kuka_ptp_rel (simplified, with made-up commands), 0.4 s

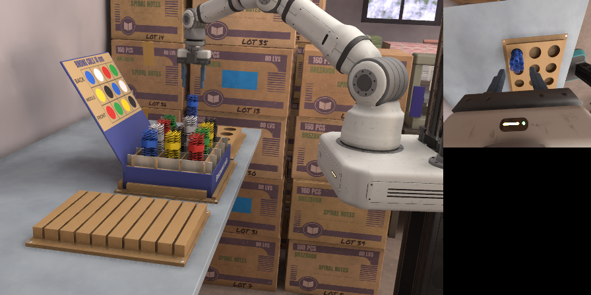R joints 48 55 53 0 71 52, 533 -533 177, 0 0 -100, -98 18 0, 53. Torso joints 544. Base. Camera 458 1178 447, -2 -96 -28, -100 1 4

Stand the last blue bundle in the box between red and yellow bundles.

PTP_REL {A1 0.05, A2 0.40, A3 -0.25, A4 0.00, A5 -0.12, A6 -0.05}
